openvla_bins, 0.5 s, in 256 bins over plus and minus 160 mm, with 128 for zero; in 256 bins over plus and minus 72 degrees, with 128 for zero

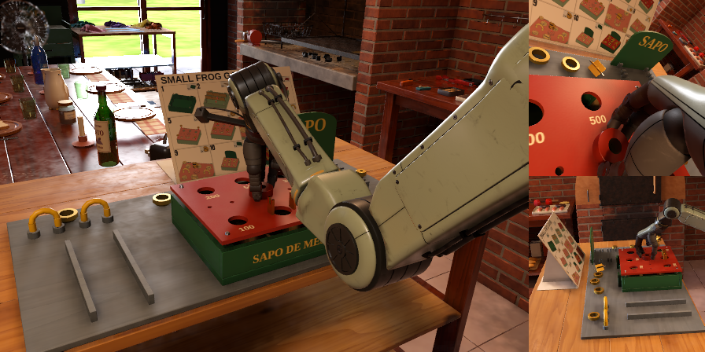R -6 21 965, -2 92 39, 27 -37 89, 40, tips 19 26 149, 32 86 150, 8 85 150, -13 52 67. Base. Camera 522, 3 -92 -39

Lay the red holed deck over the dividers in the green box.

128 138 132 128 128 128 57 129 128 128 128 128 128 128 128 128 128 128 128 128 128 128
